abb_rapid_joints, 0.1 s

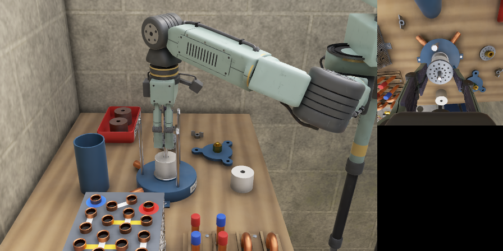R joints -71 105 76 104 -108 -99 -36, 674 132 138, 0 0 -100, -2 -100 0, 57. Torso joints 619. Base. Camera 564 933 568, 6 -89 -45, -100 -7 0
MoveAbsJ [-71.1,105.5,76.2,104.4,-108.5,-99.2,-35.6], vmax, fine, tool0;
g_MoveTo 57.5;
Set_torso [619.1];
Set_base [0.0,0.0,0.0];

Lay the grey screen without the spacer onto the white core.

MoveAbsJ [-71.5,103.5,78.4,106.3,-106.1,-97.1,-36.2], vmax, fine, tool0;
g_MoveTo 46.1;
Set_base [-0.1,-0.2,0.0];
